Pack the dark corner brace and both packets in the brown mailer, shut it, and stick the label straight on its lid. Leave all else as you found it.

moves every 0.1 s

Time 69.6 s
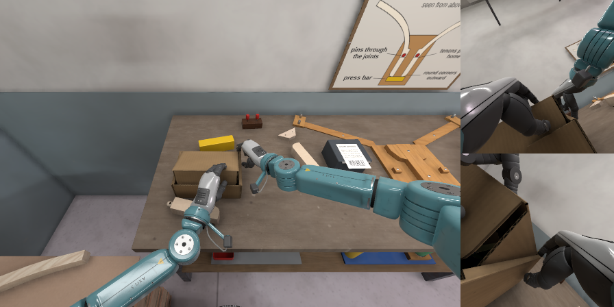C548 R509637370470585543461448576018t515522625i516567625m507543574e587581290 L494623339536554576501581442023t514479625i515427625m506457574e419614244 E500548

R514472502501500500500i500497499 L500506496485501499500
R523469502502502500500i499500500 L501510495487501500500i500504500
R535478495503505502500i499505501e531490487 L501515495t501499500i501504500
R544491487505508503500i499507501e535503474 L501518495497500500500i501504500
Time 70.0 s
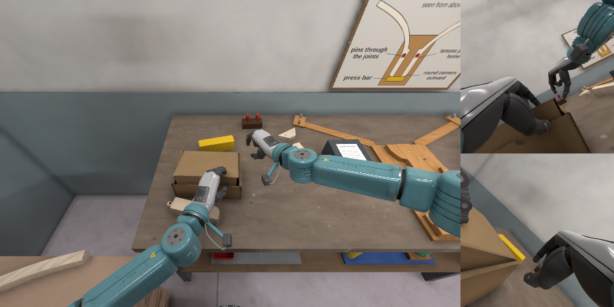C548 R519626370471583547464445575017t515523625i516565624m507543574e597574289 L494627337537566566501570429021t515478624i515428626m506457574e419613243 E500548

R549499483507509504500e534511465 L501519496
R550501482507510504500 L500516498i500504499
R550501482507510503500 L500514499
R550502482507510503500 L500510499
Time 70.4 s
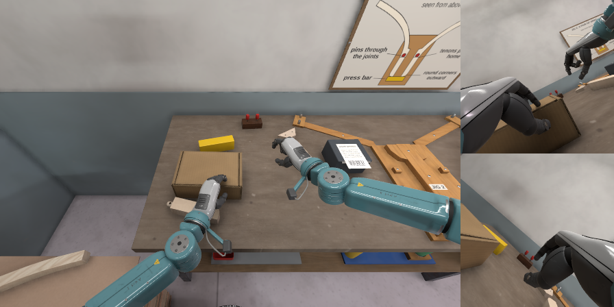C548 R540625362474577558477436574020t515523625i515571625m507543575e610578273 L494634336537566565501570428020t515478625i515429625m506457574e420614241 E500548

R550501482507510504500e523501465 L500495498
R549501482507510504500e520497469 L499480497
R548501482507510503500e517495472 L493468499497499498500i500499500
R548502482507510503500e515493474 L485464503494498495500
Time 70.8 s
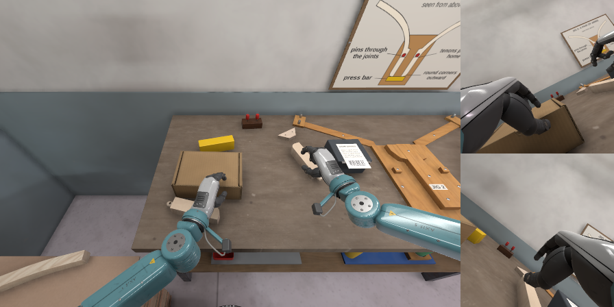C548 R561625355480569569492428569020t515523625i515571625m507543575e619577259 L493628335537567564502568427019t515478625i515431625m506457574e417613242 E500548

R549502482507510504500e514491477 L477472510490498492500i500498501
R549502482507510504500 L471483516486498490500
R549502483507510503500 L468490519485497489500i500499500
R549501483507510503500 L467492520485497488500
